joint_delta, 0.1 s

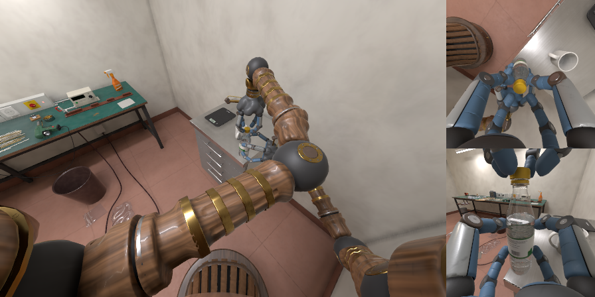R joints 69 31 -81 93 112 -55 56, 716 -104 125, 36 93 -5, 65 -29 -71, 78, tips 0 -50 177, 48 2 178, 2 48 178, -49 -1 177. L joints -65 89 84 79 -88 -96 -152, 719 -98 259, 0 1 -100, 75 66 0, 43, tips 0 31 179, 32 0 179, 0 -31 179, -31 0 179. Torso joints 377. Camera 116 -1 769, 66 3 -75, 5 -100 0

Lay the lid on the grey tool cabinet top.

R500500500501500500500485t500512496i485486495m490483494r517510494 L499496502502505503500490t500496500i494500500m500506500r506500500
